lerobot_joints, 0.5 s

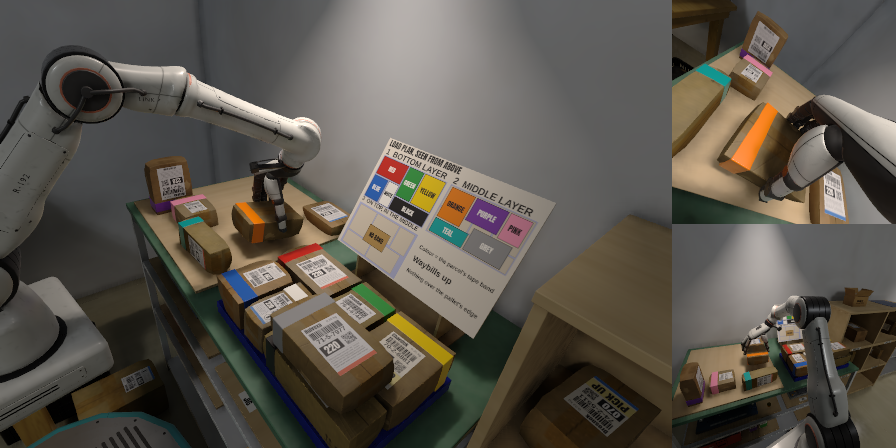R joints 15 32 83 17 83 -130, 669 -25 104, 2 1 -100, 27 96 1, 131, tips 22 -7 177, 30 146 177, 6 144 178, -18 144 172, -40 143 148. Torso joints 476. Base. Camera 67 -735 625, 68 53 -51, 65 -76 8
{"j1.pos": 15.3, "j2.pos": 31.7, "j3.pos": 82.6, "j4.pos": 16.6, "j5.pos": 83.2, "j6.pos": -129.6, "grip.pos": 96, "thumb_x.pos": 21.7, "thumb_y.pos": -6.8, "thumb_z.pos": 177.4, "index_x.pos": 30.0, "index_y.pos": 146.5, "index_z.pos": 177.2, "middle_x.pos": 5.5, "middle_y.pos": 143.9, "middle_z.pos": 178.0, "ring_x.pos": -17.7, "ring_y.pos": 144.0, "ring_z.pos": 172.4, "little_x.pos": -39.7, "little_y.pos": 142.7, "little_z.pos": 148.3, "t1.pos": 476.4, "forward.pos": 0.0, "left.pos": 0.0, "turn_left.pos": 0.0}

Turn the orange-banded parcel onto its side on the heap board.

{"j1.pos": 14.8, "j2.pos": 37.8, "j3.pos": 73.1, "j4.pos": 16.1, "j5.pos": 89.9, "j6.pos": -108.6, "grip.pos": 85, "thumb_x.pos": 20.3, "thumb_y.pos": 14.5, "thumb_z.pos": 180.4, "index_x.pos": 29.0, "index_y.pos": 135.1, "index_z.pos": 180.2, "middle_x.pos": 5.4, "middle_y.pos": 136.9, "middle_z.pos": 179.0, "ring_x.pos": -17.9, "ring_y.pos": 139.5, "ring_z.pos": 173.1, "little_x.pos": -39.9, "little_y.pos": 142.4, "little_z.pos": 148.8, "t1.pos": 476.5, "forward.pos": -0.2, "left.pos": -0.2, "turn_left.pos": 0.0}
